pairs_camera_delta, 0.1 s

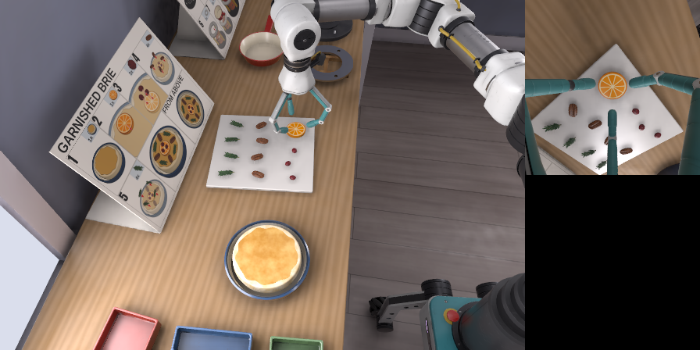R 86 -128 1084, 5 58 81, 25 78 -57, 57, tips 0 -35 180, 31 17 181, -30 17 181. Camera 841, -5 -58 -81

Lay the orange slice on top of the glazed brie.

position x=+0 y=+3 z=+6 grip=-1 thumb thumb_x=+0 thumb_y=+0 thumb_z=+0 index index_x=+0 index_y=+0 index_z=+0 middle middle_x=+0 middle_y=+0 middle_z=+0
